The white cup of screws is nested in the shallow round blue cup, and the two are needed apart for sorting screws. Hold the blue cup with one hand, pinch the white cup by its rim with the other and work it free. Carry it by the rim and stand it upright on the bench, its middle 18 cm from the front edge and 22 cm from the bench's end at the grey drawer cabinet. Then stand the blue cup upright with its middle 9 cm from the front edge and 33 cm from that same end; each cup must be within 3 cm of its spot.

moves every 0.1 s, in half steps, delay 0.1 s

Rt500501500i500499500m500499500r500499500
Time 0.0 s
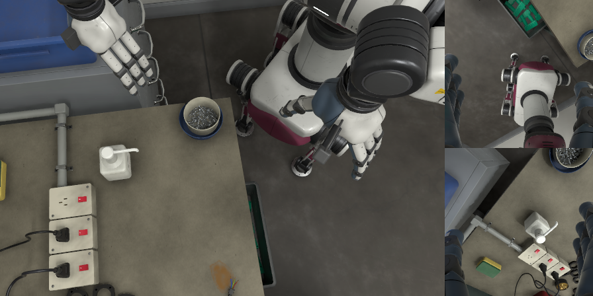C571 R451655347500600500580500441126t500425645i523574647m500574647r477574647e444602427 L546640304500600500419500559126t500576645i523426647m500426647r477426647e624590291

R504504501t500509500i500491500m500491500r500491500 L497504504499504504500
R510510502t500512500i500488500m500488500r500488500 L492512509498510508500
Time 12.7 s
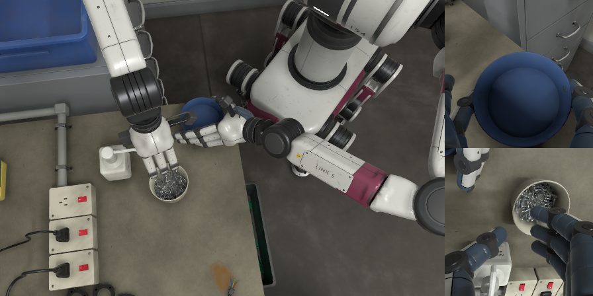C571 R469693314504598482540482410026t500477645i523522647m500521646r477521646e447611399 L493713344424550542555515582125t500562647i523413640m500419644r477448651e601659278

R468414546
R459424551 L500490500
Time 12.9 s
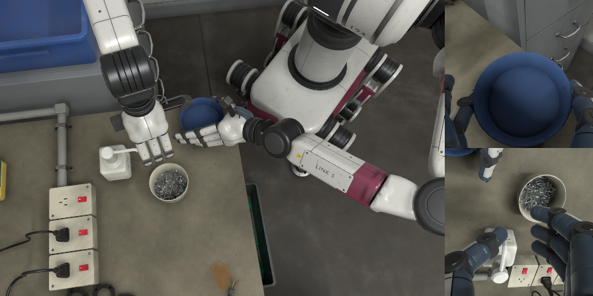C571 R467684318504598482540482410026t500478645i523522647m500521646r477521646e445608406 L493713344424550542555515582125t500562647i523413640m500419644r477448651e601659278

R453436552 L500470500
R452452545 L500456500
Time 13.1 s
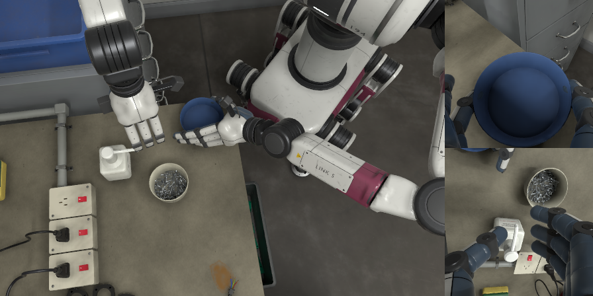C571 R462676324504598482540482410026t500478645i523522647m500521646r477521646e444606413 L493712344424550542555515582125t500562647i523413640m500419644r477448651e601657278

R462466535 L500454500
R475480521 L500464500
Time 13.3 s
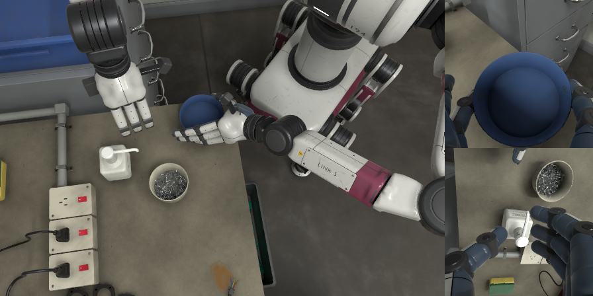C571 R457672328504598482540482410026t500478645i523522647m500521646r477521646e443605418 L493707344424550542555516582125t500562647i523413640m500419644r477448651e601654277

R488490510 L500480500
hold
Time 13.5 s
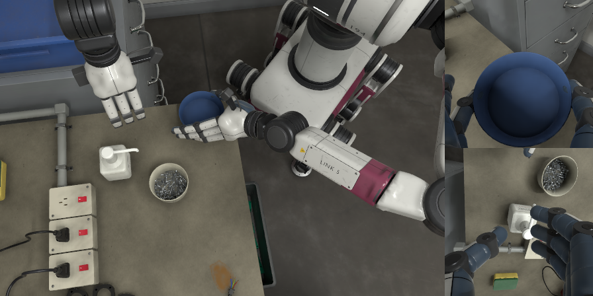C571 R455670330504598482541482410026t500478645i523522647m500521646r477521646e443605419 L493704344424550541555516582125t500562647i523413640m500419644r477448651e601652277

hold
hold
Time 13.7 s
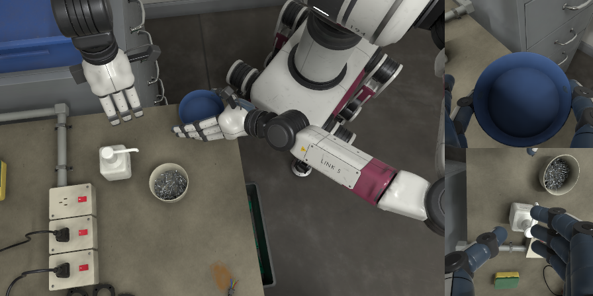C571 R455670330504598482540482410026t500478645i523522647m500521646r477521646e443605419 L493703344424550542555515582125t500562647i523413640m500419644r477448651e601652277

L502492482500496500500
L504486460500490500500e524484495
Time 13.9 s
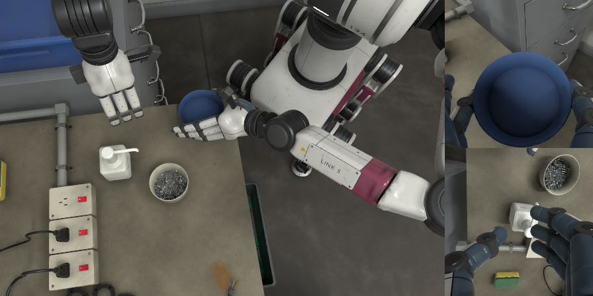C571 R455670330504598482540482410026t500478645i523522647m500521646r477521646e443605419 L493703343424550541554515583125t500562647i523413640m500419644r477448651e601651277

Re498506502 L507480436500484500500e538480492
L508476420500480500500e547480491
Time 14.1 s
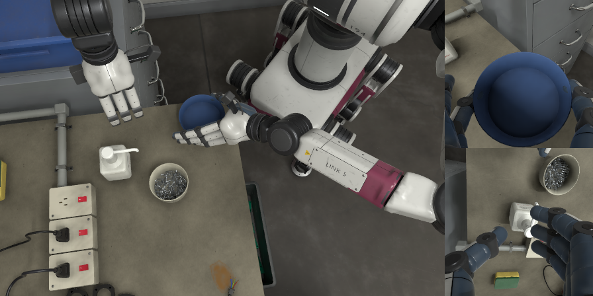C571 R455670330504598482541482410026t500478645i523522647m500521646r477521646e443605419 L494701337421550536550515585125t500562647i523413640m500419644r477448651e605649276

L509482408500476500500e553484492
L510490402500476500500
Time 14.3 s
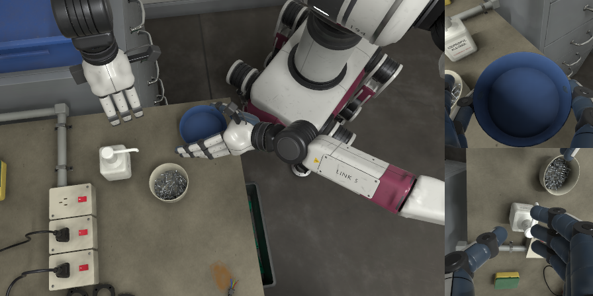C571 R455670330504598482540482410026t500478645i523522647m500521646r477521646e443606419 L495699327419550530542515589125t500562647i523413640m500419644r477448651e611647275

L510496400500476500500
L510500400500476500500
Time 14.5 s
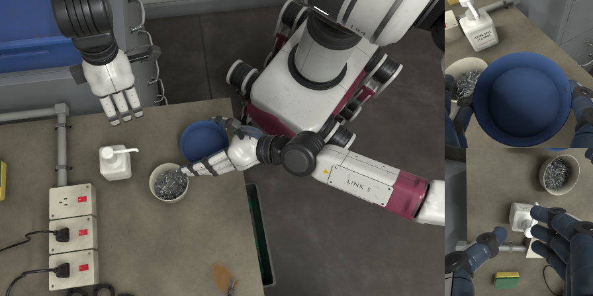C571 R455670330504598482540482410026t500478645i523522647m500521646r477521646e443606419 L496698316416550523534515593125t500562647i523413640m500419644r477448651e616646275

L511502398498476500500
L513504398498476500500
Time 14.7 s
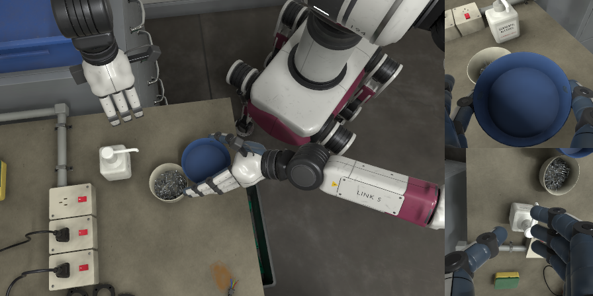C571 R455670330504598482540482410026t500478645i523522647m500521646r477521646e443606419 L497698305415550515526515595125t500562647i523413640m500419644r477448651e620646275

L510512400500478500500
L509524406500480500500
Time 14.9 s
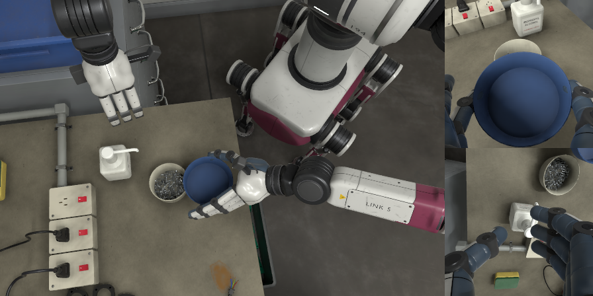C571 R455670330504598482540482410026t500478645i523522647m500521646r477521646e443606419 L498699295414550509519515597125t500562647i523413640m500419644r477448651e623646275

L509538418500482500500
L507546434500486500500
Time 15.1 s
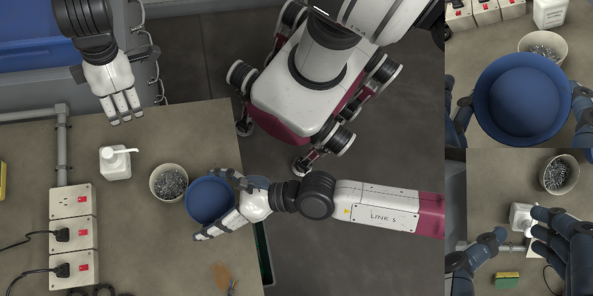C571 R455670330504598482540482410026t500478645i523522647m500521646r477521646e443606419 L499703286413550503512515598125t500562647i523413640m500419644r477448651e625648275

L505546454500490500500e504530503
L504540470498494500500e500526502
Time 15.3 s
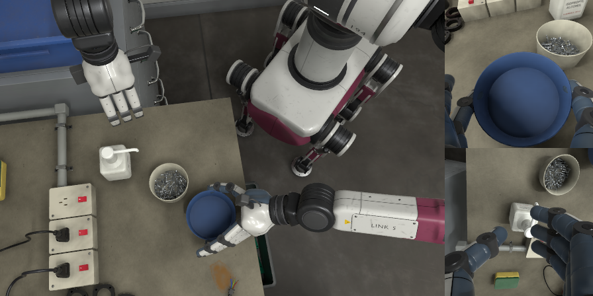C571 R455670330504598482540482410026t500478645i523522647m500521646r477521646e443606419 L500708280413550500509515598125t500562647i523413640m500419644r477448651e625651276

L502532482498496500500e499526504
L502526490e499522504
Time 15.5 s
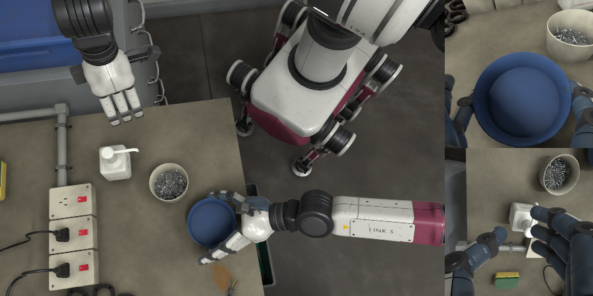C571 R455670330504598482540482410026t500478645i523522647m500521646r477521646e443606419 L500712278414550499507516599125t500562647i523413640m500419644r477448651e625654276

L501514496500498500500e500514502
L500506500500498500500e500506500
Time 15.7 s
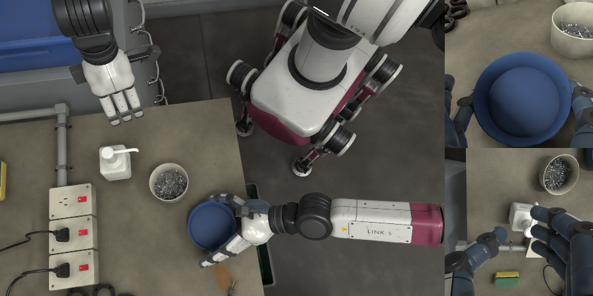C571 R455670330504598482540482410026t500478645i523522647m500521646r477521646e443606419 L500713277414550498507516599125t500562647i523413640m500419644r477448651e625655276

hold
L500500500
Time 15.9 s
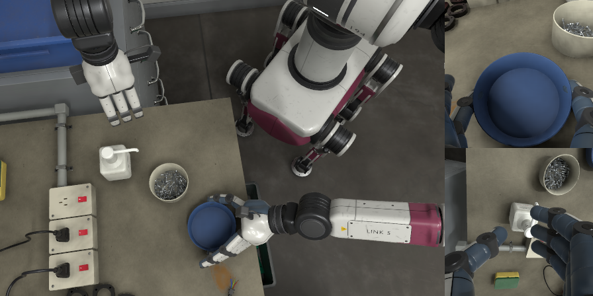C571 R455670330504598482540482410026t500478645i523522647m500521646r477521646e443606419 L500714277414550498506516599125t500562647i523413640m500419644r477448651e625655276

hold
Lt500504501r500497501
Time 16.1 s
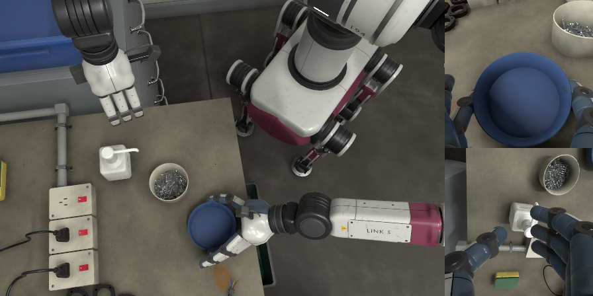C571 R455670330504598482540482410026t500478645i523522647m500521646r477521646e443606419 L500714277414550497506516599125t500562647i523413640m500419644r477448651e625655276

Lt500499503r500496501
Lt500494505r500496501
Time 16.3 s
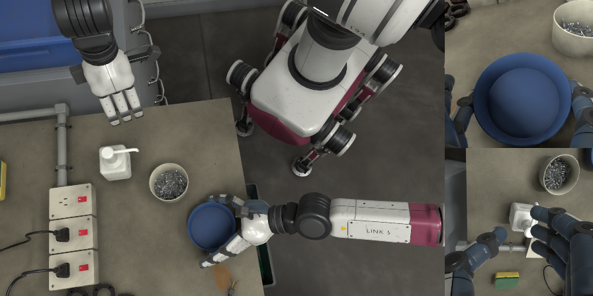C571 R455670330504598482540482410026t500478645i523522647m500521646r477521646e443606419 L500714277414550497506516599126t500565648i523413640m500419644r477445652e625655276

Lt500491504r500495500
Lt500494502r500493499
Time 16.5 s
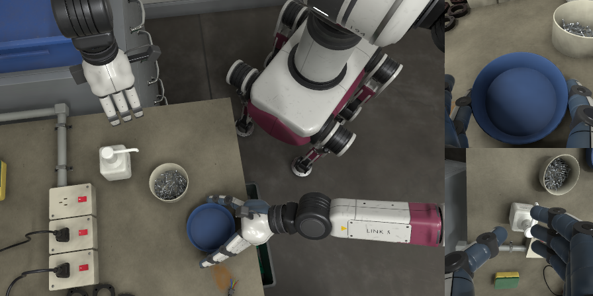C571 R455670330504598482540482410026t500478645i523522647m500521646r477521646e443606419 L500714277414550497506516599124t500562650i523413640m500419644r477441651e625656276

Lt500503499r500493499
Lt500512496r500494499
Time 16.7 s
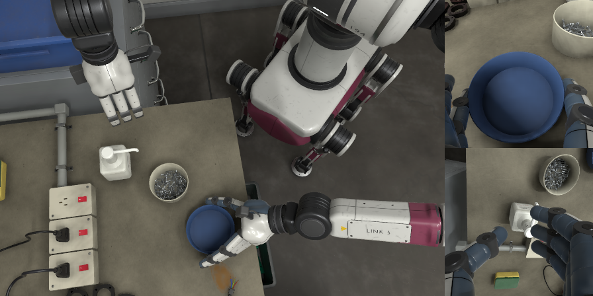C571 R455670330504598482540482410026t500478645i523522647m500521646r477521646e443606419 L500714277414550498506516599122t500559651i523413640m500419644r477436651e625656276

Lt500519492r500495499
Lt500516493r500490497
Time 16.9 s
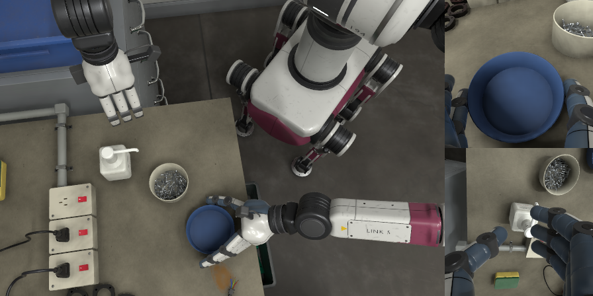C571 R455670330504598482540482410026t500478645i523522647m500521646r477521646e443606419 L500714277414550498506516599126t500568648i523413640m500419644r477433650e625655276

Lt500511495r500490496
hold
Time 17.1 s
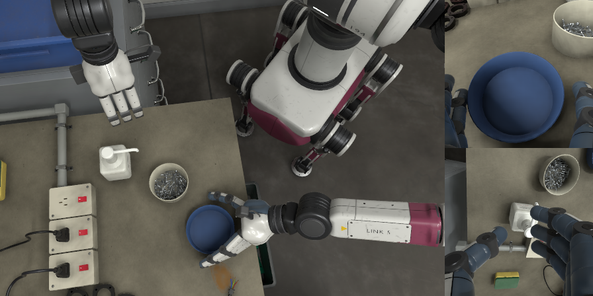C571 R455670330504598482540482410026t500478645i523522647m500521646r477521646e443606419 L500714277414550498506516599126t500576644i523413640m500419644r477426648e625655276

Lt500503499r500496497
hold
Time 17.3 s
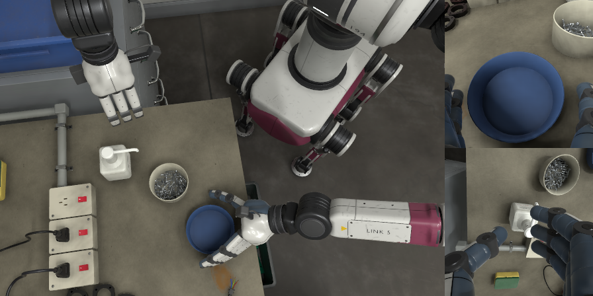C571 R455670330504598482540482410026t500478645i523522647m500521646r477521646e443606419 L500714277414550498506516599126t500579643i523413640m500419644r477424646e625655276

L502498500t500501500r500499499
L512488500
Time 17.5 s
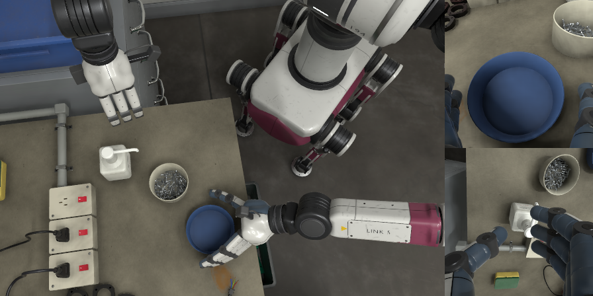C571 R455670330504598482540482410026t500478645i523522647m500521646r477521646e443606419 L500713277414550498506516599126t500579643i523413640m500419644r477423646e625655276

L527474499
L543458499
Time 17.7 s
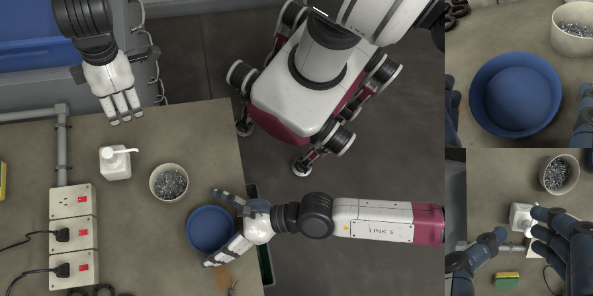C571 R455670330504598482540482410026t500478645i523522647m500521646r477521646e443606419 L503711277414550497506516599126t500580643i523413640m500419644r477423645e628653276

L555448501
L565446501
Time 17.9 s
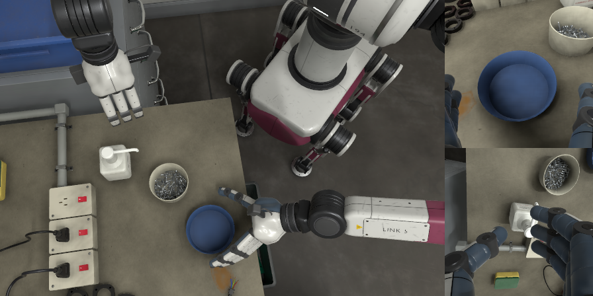C571 R455670330504598482540482410026t500478645i523522647m500521646r477521646e443606419 L509706277414550497506516599126t500580643i523413640m500419644r477423645e634649277

L571448502
L571452502
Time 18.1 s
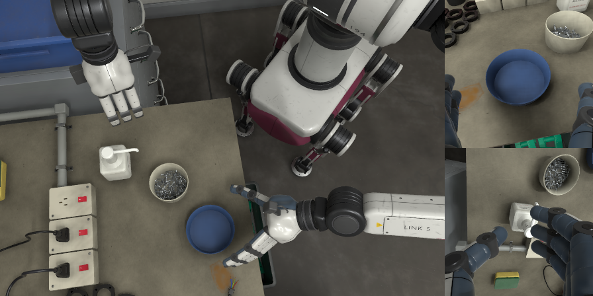C571 R455670330504598482540482410026t500478645i523522647m500521646r477521646e443606419 L516700278413550497506516599126t500580643i523413640m500419644r477423645e641644278

L563458501
L549468502e541448517
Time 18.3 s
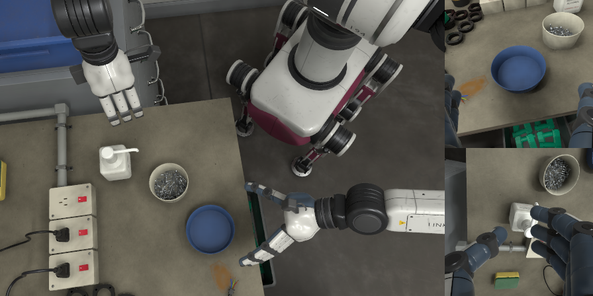C571 R455670330504598482540482410026t500478645i523522647m500521646r477521646e443606419 L523695278413550497506516599126t500580643i523413640m500419644r477423645e648639280

L535478501e526458513
L518488502
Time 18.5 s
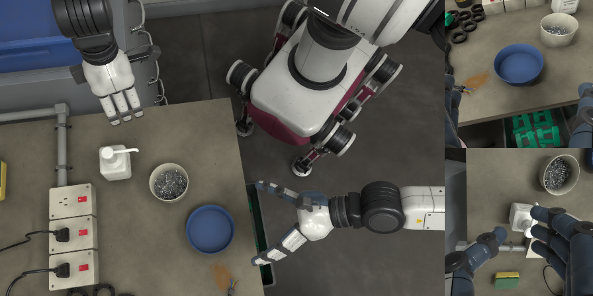C571 R455670330504598482540482410026t500478645i523522647m500521646r477521646e443606419 L527693278413550497506516599126t500580643i523413640m500419644r477423645e651634282

hold
hold
